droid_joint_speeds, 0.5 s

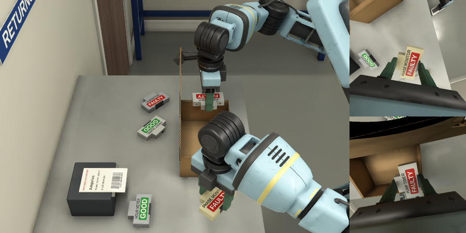R joints 144 15 -90 70 107 -101 54, 582 -77 124, 0 1 -100, 4 -100 -1, 55. L joints 149 39 -97 79 -73 102 -89, 581 263 127, 0 0 -100, -77 64 0, 55. Torso joints 295. Base. Camera 660 844 935, 1 -72 -69, -100 -1 -1

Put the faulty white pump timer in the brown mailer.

[-0.23, -0.10, -0.14, 0.05, -0.13, 0.27, 0.16, 0.55, 0.00, 0.00, 0.00, 0.00, 0.00, 0.00, 0.00, 0.55, 0.000, 0.000, 0.000, 0.000]
